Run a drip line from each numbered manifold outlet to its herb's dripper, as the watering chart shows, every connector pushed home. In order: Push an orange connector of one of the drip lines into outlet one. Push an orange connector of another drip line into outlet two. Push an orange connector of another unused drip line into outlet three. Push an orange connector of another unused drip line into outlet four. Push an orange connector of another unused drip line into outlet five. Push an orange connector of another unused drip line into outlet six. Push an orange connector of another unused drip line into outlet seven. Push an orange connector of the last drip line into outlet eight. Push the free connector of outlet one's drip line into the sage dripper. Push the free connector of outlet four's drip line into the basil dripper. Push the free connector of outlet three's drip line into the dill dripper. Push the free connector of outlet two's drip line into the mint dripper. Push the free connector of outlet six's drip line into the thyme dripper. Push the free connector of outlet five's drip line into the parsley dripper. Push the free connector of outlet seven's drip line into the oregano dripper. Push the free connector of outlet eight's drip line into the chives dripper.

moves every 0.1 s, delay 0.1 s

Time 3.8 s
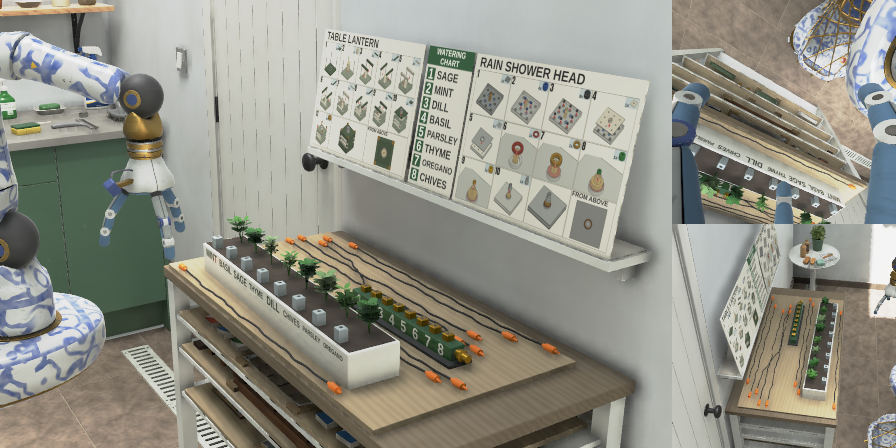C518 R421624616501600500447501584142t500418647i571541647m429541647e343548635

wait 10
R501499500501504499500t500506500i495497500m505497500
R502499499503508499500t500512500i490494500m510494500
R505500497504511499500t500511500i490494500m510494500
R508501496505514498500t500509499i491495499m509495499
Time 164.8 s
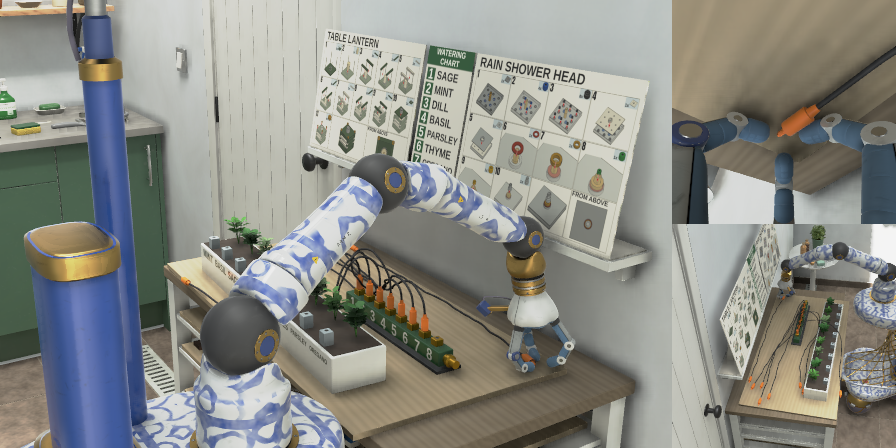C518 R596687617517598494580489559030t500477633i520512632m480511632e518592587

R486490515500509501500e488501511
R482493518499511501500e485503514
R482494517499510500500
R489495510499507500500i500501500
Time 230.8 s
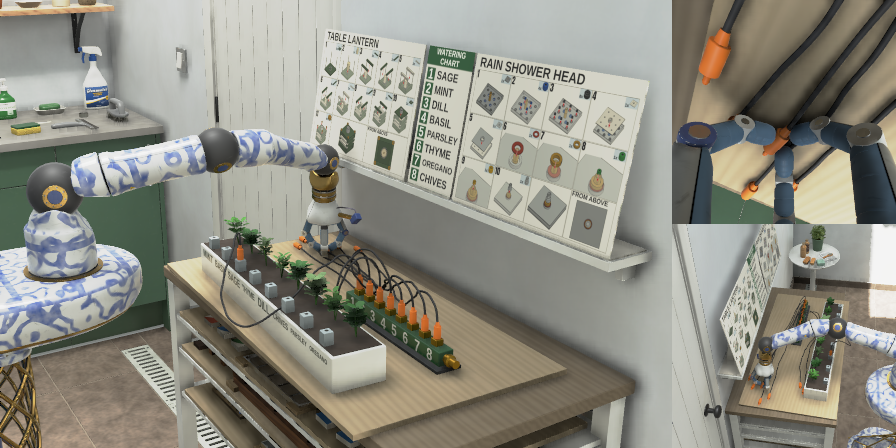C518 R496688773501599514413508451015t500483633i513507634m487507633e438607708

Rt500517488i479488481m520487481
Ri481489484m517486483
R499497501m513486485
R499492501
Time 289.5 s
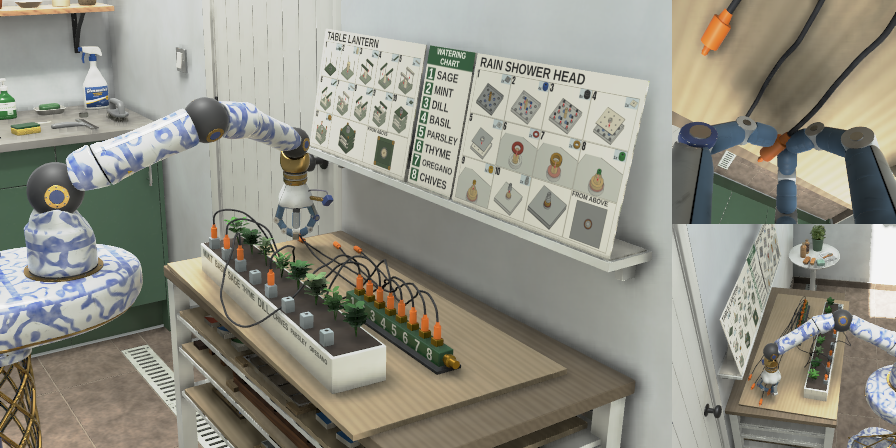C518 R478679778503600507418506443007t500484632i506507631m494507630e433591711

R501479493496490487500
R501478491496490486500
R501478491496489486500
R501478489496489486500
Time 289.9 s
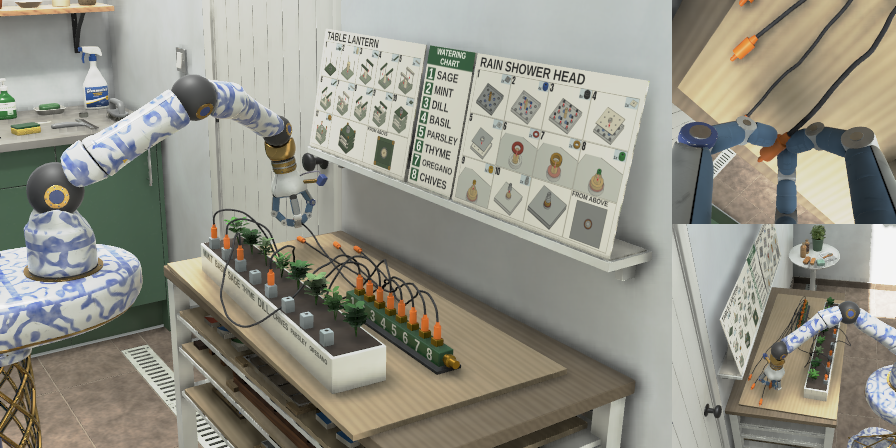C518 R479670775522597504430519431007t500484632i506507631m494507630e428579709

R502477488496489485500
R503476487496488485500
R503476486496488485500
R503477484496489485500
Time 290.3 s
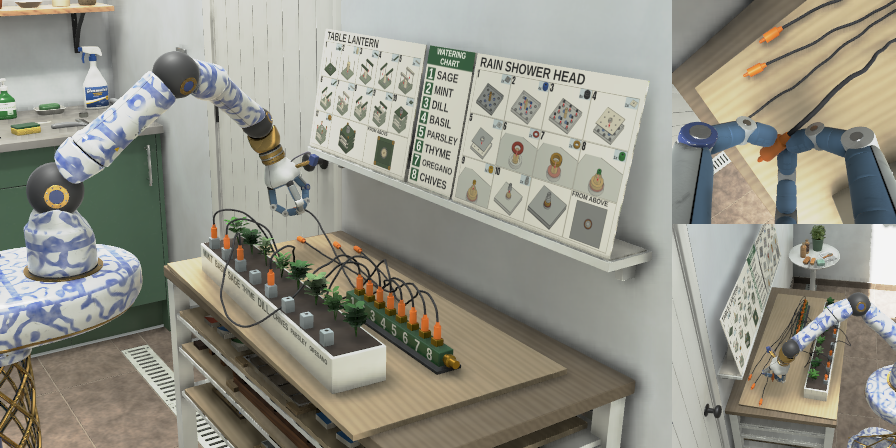C518 R481660770542591504448528419007t500484632i506507631m494507630e420566705

R503477483496490485500
R503477483496490486500
R503477482496490486500
R503477481495489485500
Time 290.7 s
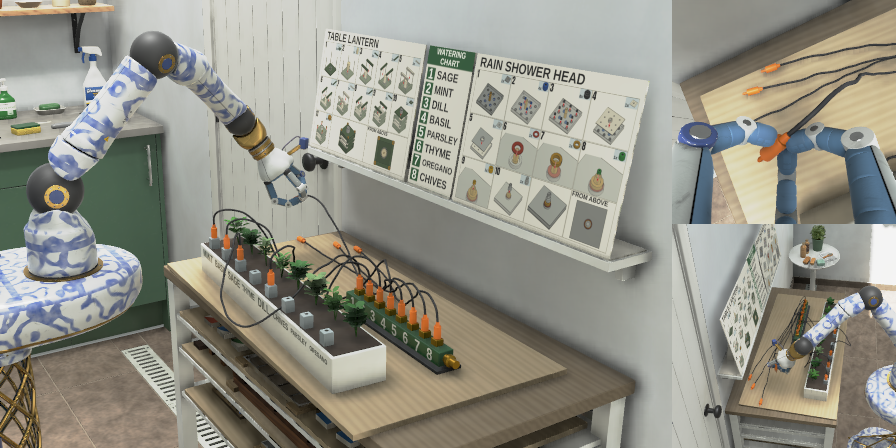C518 R482650763560580507468532411007t500484632i506507631m494507630e410556702

R503477479495489485500
R503478478496489485500
R503478476496489486500
R503479476496490486500
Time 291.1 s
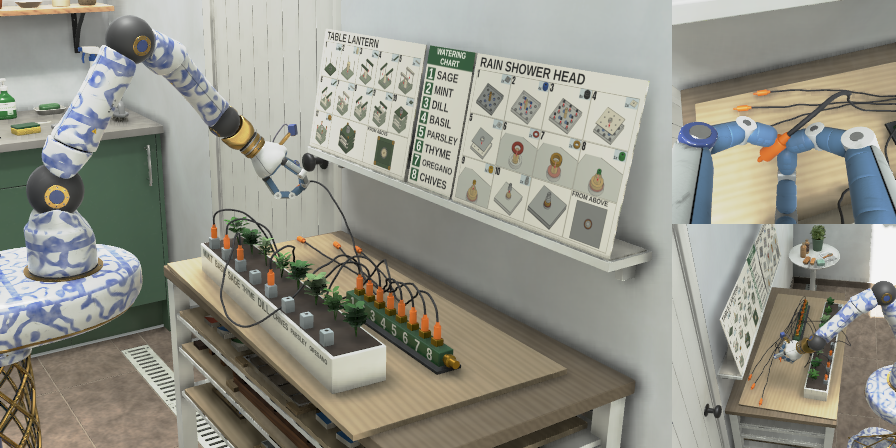C518 R484640754574566514490531405007t500484632i506507631m494507630e399548697

R503479474496490485500
R503479472496489485500
R502479471496489485500t500513492i487489488m512490489
R501480470496489485500t500512493i488490489m511491490
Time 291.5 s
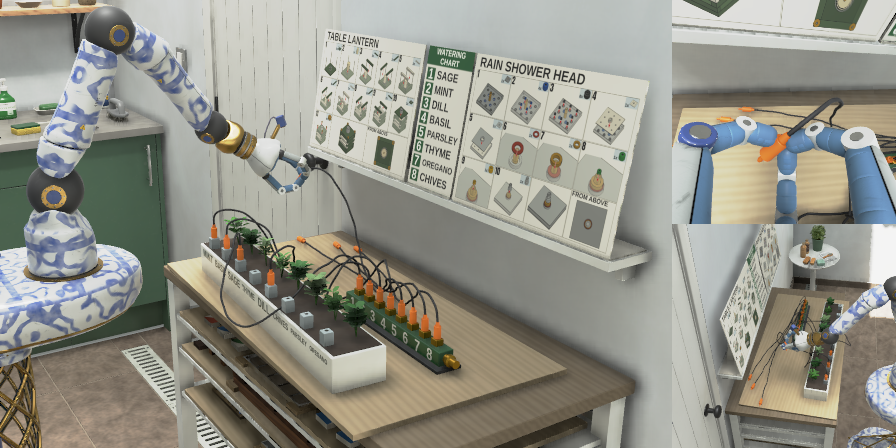C518 R485630743584550523511525404007t500484632i506507631m494507630e391542690

R501481470495489485500t500513492i487489488m512490489
R500482468495489485500t500515491i485488486m513489487
R499484466496489485500t500516490i484487484m515488485
R497485464496488485500t500517489i483487483m516487484
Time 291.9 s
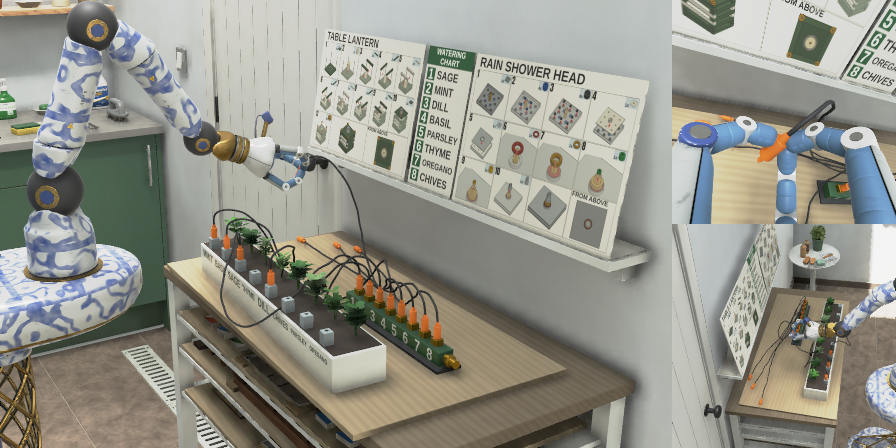C518 R485622730588533533530514406007t500485632i506507631m493507630e385540683

R496488463496488485500
R494490461496489486500
R492494458496489486500
R489498455496489485500
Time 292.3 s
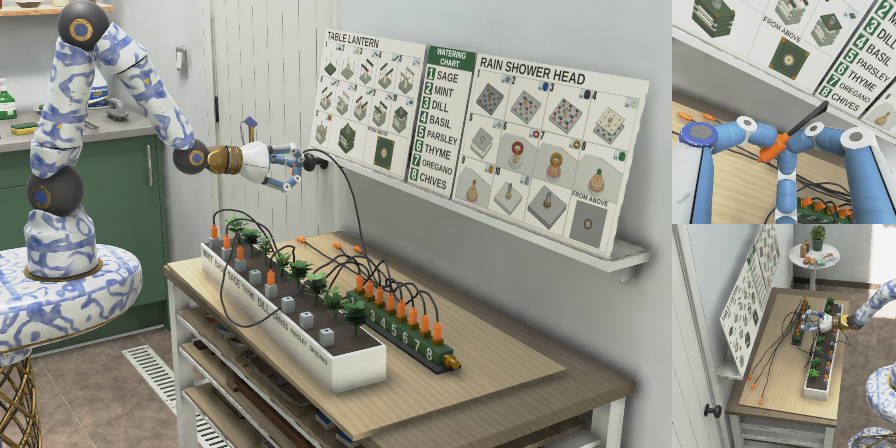C518 R483617714587518546547500412006t500485632i506507631m494507630e383539677

R485504453496489485500
R482511452496490487500
R479518455496491489500
R478525460496493491500
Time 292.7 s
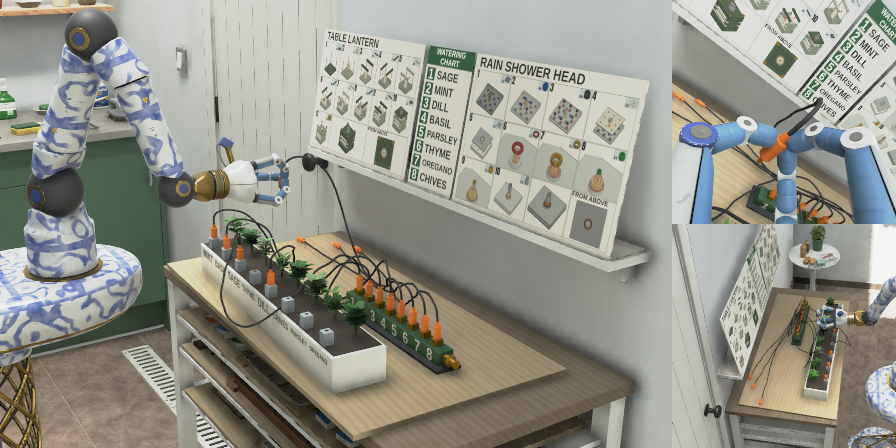C518 R475619695581505558558485420006t500485632i505507631m494507630e389542666

R479533466497495494500
R480540472498497497500
R482545479499499500500
R485547486499501502500
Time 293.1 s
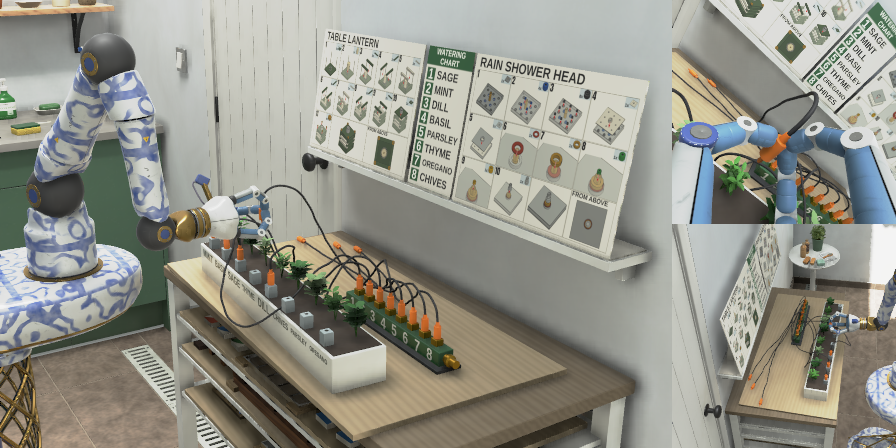C518 R466634681578502563561478424006t500485632i506507631m494507630e399551650

R491543493499502504500
R496534498499502505500
R499519501
Rt500514492i487489488m513490489
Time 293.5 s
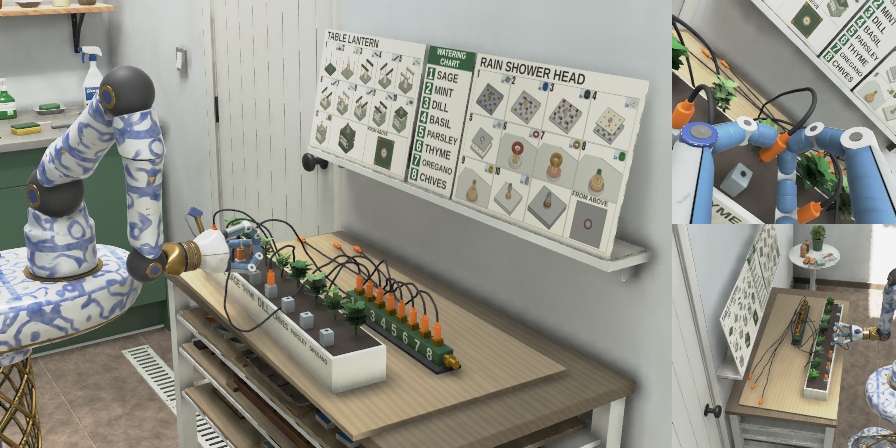C518 R462650679579506561560481423006t500485632i506507631m494507630e409564640

Rt500512493i488490489m511490490
hold
Ri488489489
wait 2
R499508499501500498500
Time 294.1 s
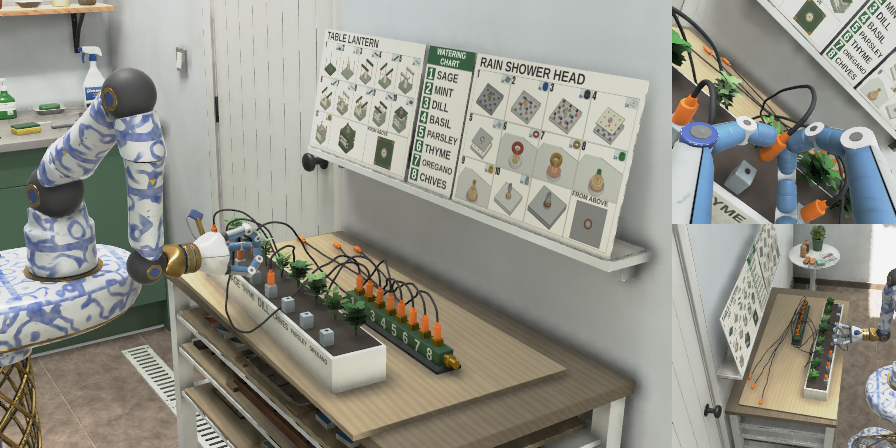C518 R462651679579507560561481423006t500484632i506507631m494507631e410565639

R498515499501500496500
R500515499501500497500
R502509500
R503505501
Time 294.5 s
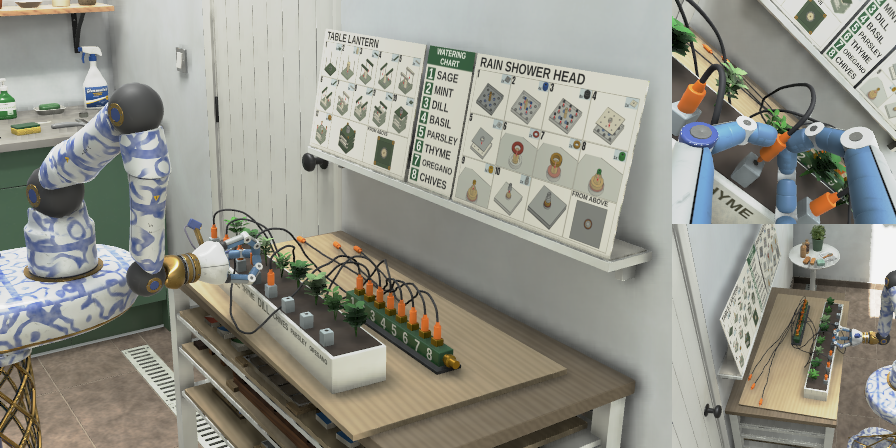C518 R462655678580503561560480422006t500484632i506507631m494507631e414572635

R503504501
R502505500
R500507499t500515491i486488486m513489487
R500506499t500516489i484487484m515488485
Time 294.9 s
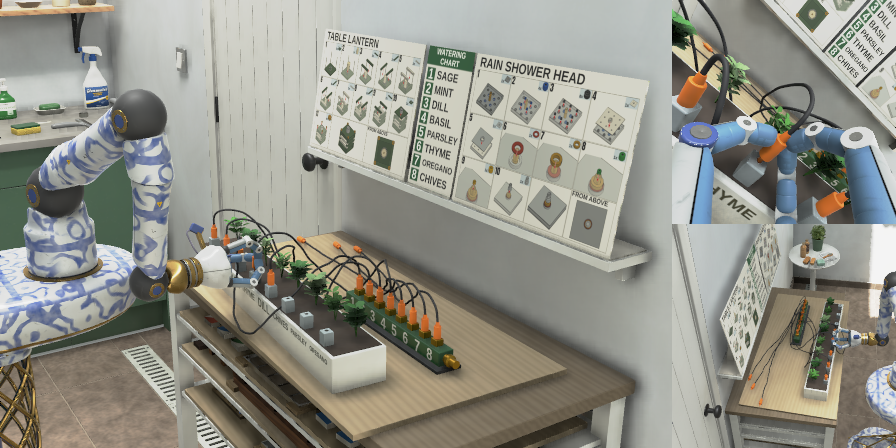C518 R463657679579503561560480423007t500484632i506507631m494507631e415574635

Rt500517488i482486482m516487483
hold
hold
R500506499
